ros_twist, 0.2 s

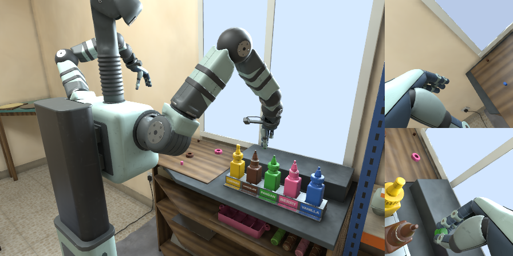R 512 -303 206, 0 0 -100, 91 41 0, 6, tips 12 26 105, 20 43 106, 5 47 105, -8 35 51. L 441 331 394, 0 0 -100, -99 -17 0, 81, tips 13 10 103, 18 -89 104, 3 -89 105, -11 -90 102. Base. Camera -377 -681 593, 72 61 -32, 64 -77 -2

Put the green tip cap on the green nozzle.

right_twist: {linear: {x: -0.077, y: -0.145, z: 0.000}, angular: {x: 0.01, y: -0.01, z: 0.02}}
right_gripper: {position: 0.000}
right_thumb: {thumb_x: 0.000, thumb_y: 0.000, thumb_z: 0.000}
right_index: {index_x: 0.000, index_y: 0.000, index_z: 0.000}
right_middle: {middle_x: 0.000, middle_y: 0.000, middle_z: 0.000}
right_ring: {ring_x: 0.000, ring_y: 0.000, ring_z: 0.000}
left_twist: {linear: {x: 0.000, y: -0.002, z: 0.000}, angular: {x: 0.00, y: 0.00, z: 0.00}}
left_gripper: {position: 0.081}
left_thumb: {thumb_x: 0.000, thumb_y: 0.000, thumb_z: 0.000}
left_index: {index_x: 0.000, index_y: 0.000, index_z: 0.000}
left_middle: {middle_x: 0.000, middle_y: 0.000, middle_z: 0.000}
left_ring: {ring_x: 0.000, ring_y: 0.000, ring_z: 0.000}
cmd_vel: {linear: {x: 0.000, y: 0.000}, angular: {z: 0.00}}
